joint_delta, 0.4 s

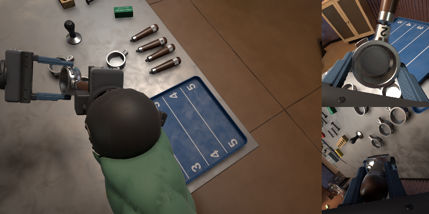R joints 99 32 -81 104 -75 58 -73, 754 105 302, 13 68 -72, -52 -57 -63, 29. L joints 105 69 -104 132 -147 33 -152, 731 211 224, 80 -50 -32, -58 -56 -59, 69. Torso joints 572. Camera 679 -119 708, 35 26 -90, 76 -65 11

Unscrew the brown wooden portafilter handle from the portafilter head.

R419521573528469422007471 L501499500500501504501490 T499
